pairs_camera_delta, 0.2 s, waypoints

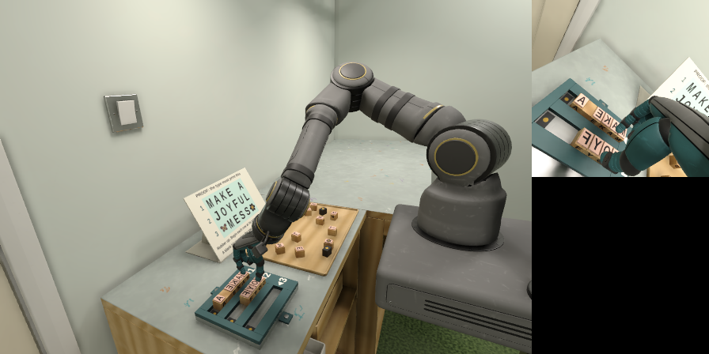R -34 210 600, 9 95 30, -77 -12 62, 19, tips 13 18 104, 12 62 105, 5 37 62. Base. Camera 452, -7 -95 -31

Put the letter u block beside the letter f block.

position x=+51 y=-42 z=+102 rotation rx=+3.6 ry=+38.0 rz=+13.0 grip=+1 thumb thumb_x=+0 thumb_y=+1 thumb_z=+0 index index_x=+0 index_y=-1 index_z=+0 middle middle_x=+0 middle_y=+0 middle_z=+0 | base forward=+0 left=+0 turn_left=+0.1
